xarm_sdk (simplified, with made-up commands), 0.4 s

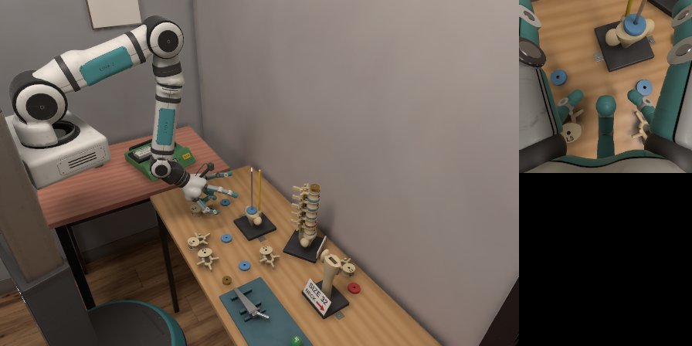R 479 -161 102, 58 -40 -71, -81 -18 -56, 102, tips 0 -113 134, 103 -33 136, 25 35 147, 13 -17 94, -41 -14 147. Base. Camera -193 -1020 963, 60 57 -56, 70 -72 1
arm.set_servo_cartesian([478.5, -161.5, 102.5, -142.0, -25.2, -95.9])
arm.set_gripper_position(548)
arm.move_thumb(0.0, -113.1, 133.7)
arm.move_index(103.2, -33.3, 136.4)
arm.move_middle(25.4, 34.7, 146.8)
arm.move_ring(12.7, -16.7, 93.8)
arm.move_little(-41.4, -13.5, 146.7)
base.move(0.0, 0.0, 0.0)

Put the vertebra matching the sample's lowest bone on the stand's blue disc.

arm.set_servo_cartesian([448.3, -67.1, 87.9, -139.4, -25.9, -102.8])
arm.set_gripper_position(549)
arm.move_thumb(0.0, -112.7, 133.4)
arm.move_index(103.4, -33.1, 136.7)
arm.move_middle(25.4, 34.9, 146.7)
arm.move_ring(12.8, -16.7, 93.5)
arm.move_little(-41.2, -13.3, 146.6)
